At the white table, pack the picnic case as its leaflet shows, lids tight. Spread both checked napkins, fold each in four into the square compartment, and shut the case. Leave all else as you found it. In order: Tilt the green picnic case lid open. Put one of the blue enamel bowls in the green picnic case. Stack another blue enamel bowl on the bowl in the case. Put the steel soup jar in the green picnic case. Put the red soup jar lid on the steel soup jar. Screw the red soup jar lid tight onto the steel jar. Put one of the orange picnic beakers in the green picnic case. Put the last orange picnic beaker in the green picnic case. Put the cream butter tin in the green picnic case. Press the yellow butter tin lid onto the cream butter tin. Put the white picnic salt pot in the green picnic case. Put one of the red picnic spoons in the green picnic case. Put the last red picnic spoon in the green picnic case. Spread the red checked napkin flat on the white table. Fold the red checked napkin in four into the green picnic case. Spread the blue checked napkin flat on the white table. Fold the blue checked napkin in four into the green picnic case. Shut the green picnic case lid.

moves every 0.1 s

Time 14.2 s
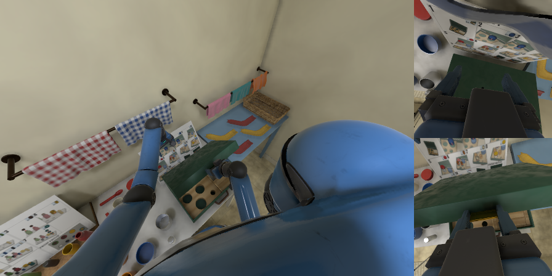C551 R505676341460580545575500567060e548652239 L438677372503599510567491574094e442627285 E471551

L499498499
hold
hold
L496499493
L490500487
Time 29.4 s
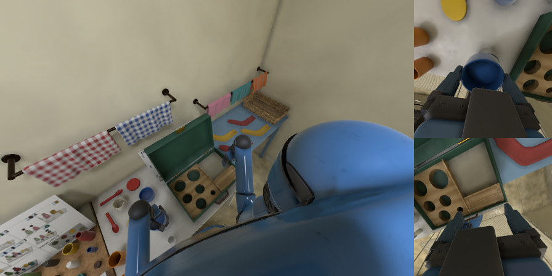C551 R534686357492599515587500549094e541658273 L434711286499600500569501573091e449657204 E471551

L517493541500497499500
L516494541501496500500
L516495540501496500500
L516494540500497500500
L516494540500497500500
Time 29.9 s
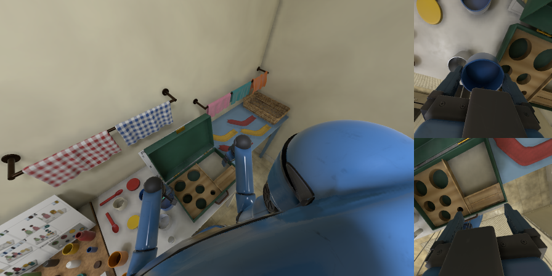C551 R535686357492599515587500549094e541658273 L443708309499600499564501577091e446657226 E471551

L516495540501496499500
L515497540501496499500
L514497539501497500500
L511497532500498500500
L509498525500498500500
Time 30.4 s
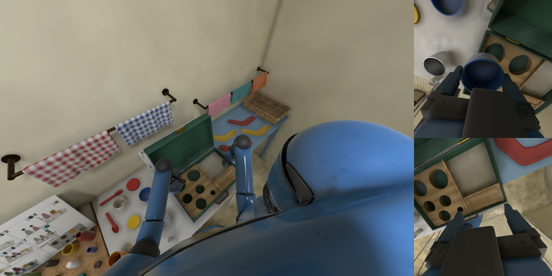C551 R535686357492599515587500549094e541658273 L449707328500600499559501581091e448653248 E471551

L506499517
L504499509
L502499503501500500500
L501499500
hold
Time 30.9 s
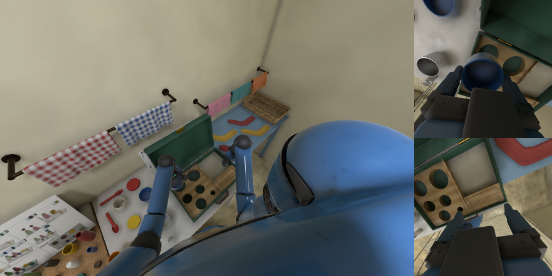C551 R535686357492599515587500549094e541658273 L451707334500600500558500581091e448651253 E471551

hold
B502499495
B508496481
B516492464
B523489450
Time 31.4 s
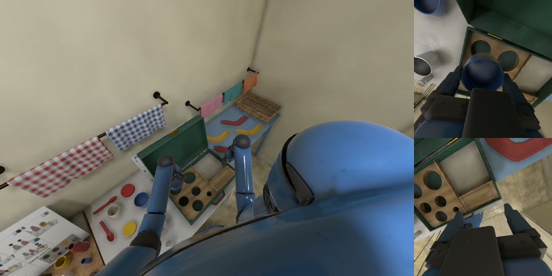C550 R534685360492598516587499549094e539658278 L450706337500600501558499581091e447650256 E471551

B527489445
B526490448
B521492460
B512496478
hold
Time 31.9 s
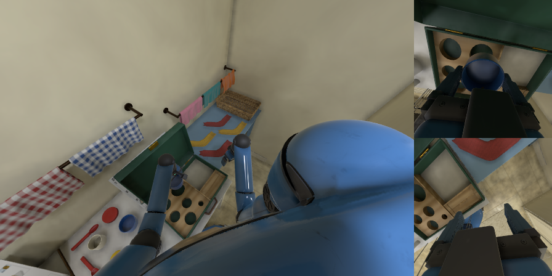C551 R534687358492599514587500549094e540657273 L450707334500600499558501581091e447650253 E471551

hold
hold
hold
hold
hold
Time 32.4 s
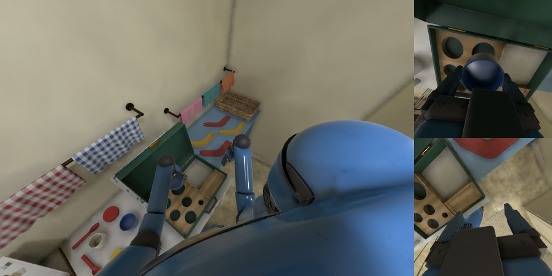C550 R534686359492599515587500549094e540658276 L450706336500600500558500581091e447650256 E471551

hold
hold
hold
hold
R500502500 L500502500
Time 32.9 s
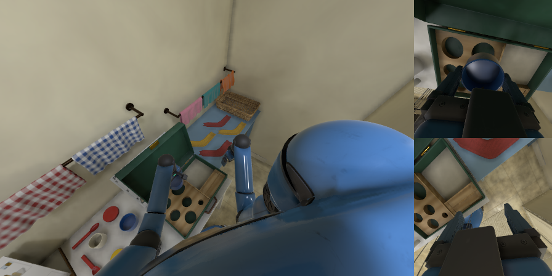C550 R534686359492599515587500549094e539658277 L450706336500600500558500581091e447650257 E471551

R500510502e500509500 L500510502e500509500
R500519501e500518500 L500518502e500518500
R500523500e500522499 L500523500e500522500
R500523500e500521499 L500523499e500521500
R500522499e500520499 L500522499e500520500
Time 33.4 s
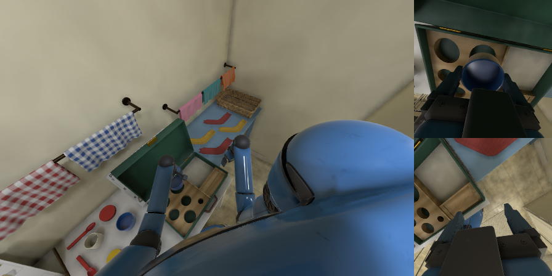C550 R534688359492599515587500549094e540658275 L450708335500600500558500581091e447650255 E471551

R500517499e500520500 L500517499e500520500
R500509500e500517502 L500508500e500517500
hold
R500500500
L500500500
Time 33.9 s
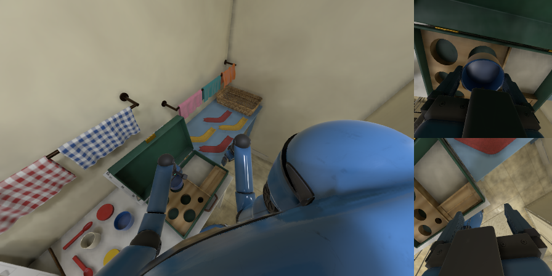C550 R534686359492599515587500549094e540658276 L450706336500600500558500581091e447650256 E471551

hold
hold
L499502500
L498506500
L497510501
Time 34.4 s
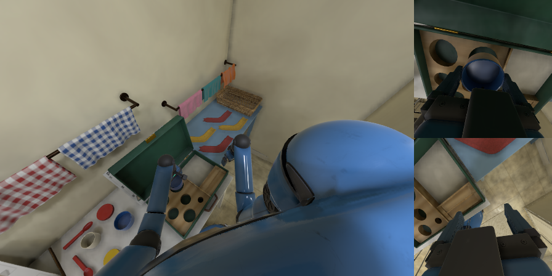C550 R534686359492599515587500549094e539658276 L449708336500600500558500581091e447650256 E471551

L497513501
L498514500
L499514500
L500510500
L500506500
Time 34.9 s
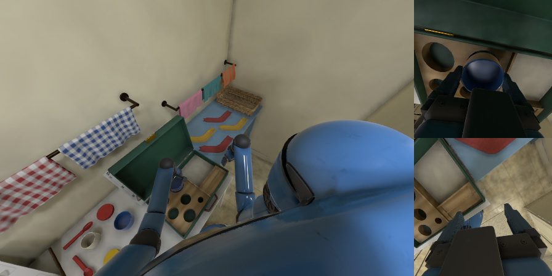C550 R534686359492599515587500549094e540658276 L449715336500600500558500581091e447650257 E471551

L500503500
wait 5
L500499501
hold
hold
hold
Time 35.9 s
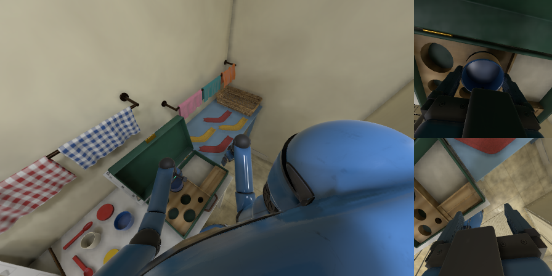C550 R534686359492599515587500549094e539658276 L449716336500600500558500581091e447650257 E471551

L500501500
L500503499500500499500
L500505499
L500505499
L500505500
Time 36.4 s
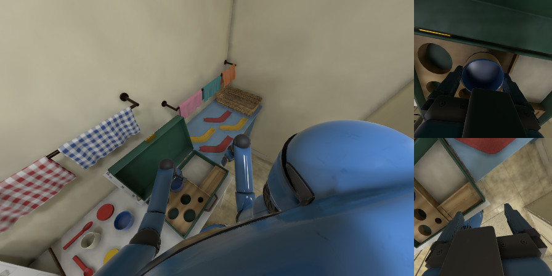C550 R534686359492599515587500549094e540658276 L449718336500600500558500581091e447650257 E471551

L500505500
L500505500
L500505500
L500505500
L500504500
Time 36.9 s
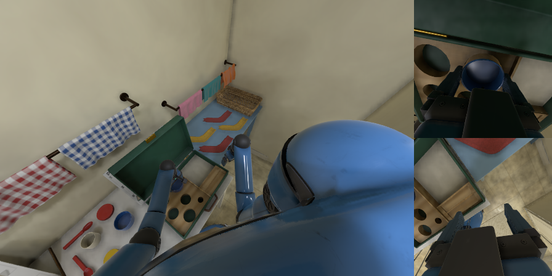C550 R534686359492599515587500549094e539658276 L448721336500600500558500581091e447649257 E471551

L500504500
L501505500
L501505500
L500505500
L500504499
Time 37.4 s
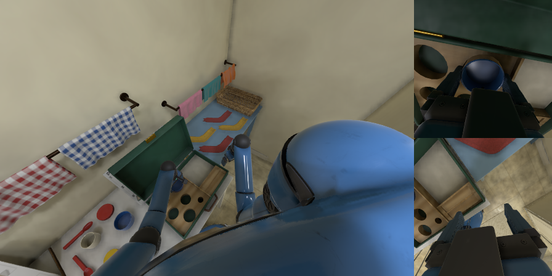C550 R533686359492599515587500549094e539658276 L449724337500600500558500581091e447649258 E471551

L500499500
hold
hold
hold
hold
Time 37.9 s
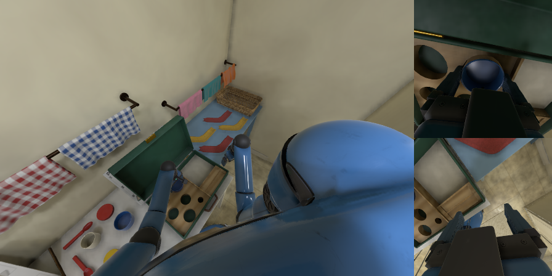C550 R534686359492599515587500549094e540658276 L449724336500600500558500581091e447649258 E471551

hold
L500500500500500500510
hold
hold
hold
hold
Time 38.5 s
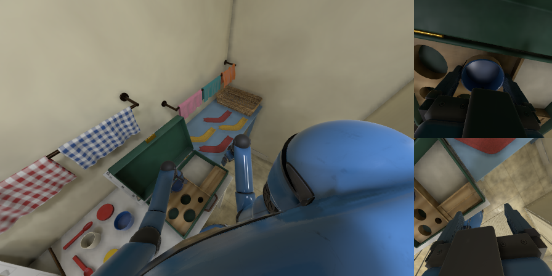C550 R534686359492599515587500549094e539658276 L449724337500600500558500581094e447649258 E471551

hold
hold
L500496499
L500492499
L499487500
L499480499
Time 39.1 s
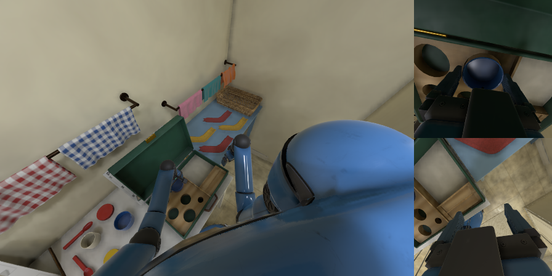C550 R534686359492599515587500549094e539658276 L449720336500600500558500581094e447649257 E471551

L497474494
L492472487
L484479477
L478488468
L475494465
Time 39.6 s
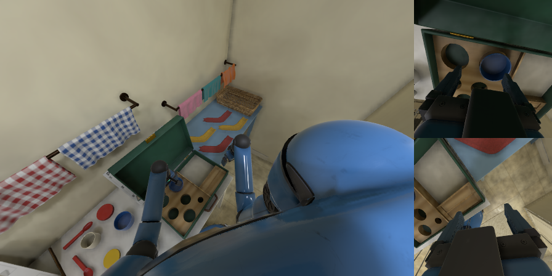C550 R533686359492599515587500549094e539658276 L443709329501600500558499581094e444653247 E471551

L474496464
L474497464
L474498465
L474498465
L474499465
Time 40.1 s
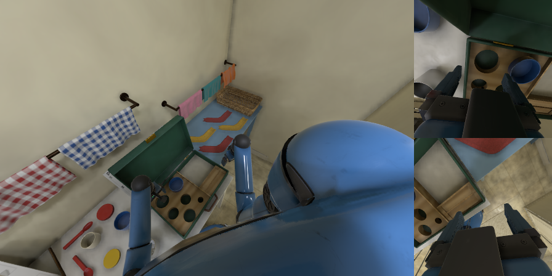C550 R534686359492599515587500549094e540658276 L428706307501600500558499581094e444657229 E471551

L474499465499499501500
L473500466
L469501471
L465502475
L462503480
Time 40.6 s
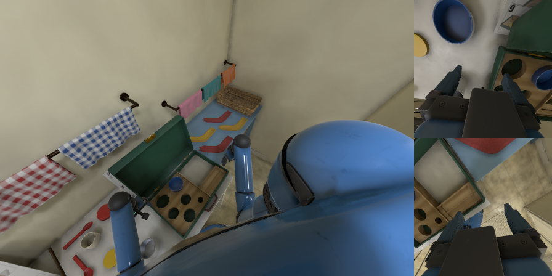C550 R533686359492599515587500549094e539658276 L411707290501600500558500582094e446658219 E471551

L460504485
L458505490
L458507493
L463512498
L470517502
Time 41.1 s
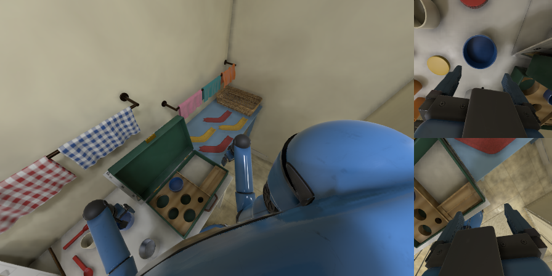C550 R534686359492599515587500549094e540658276 L389711284501600500558500582094e441658224 E471551

L479519504
L487518504
L494513503
L497507502
L499503501
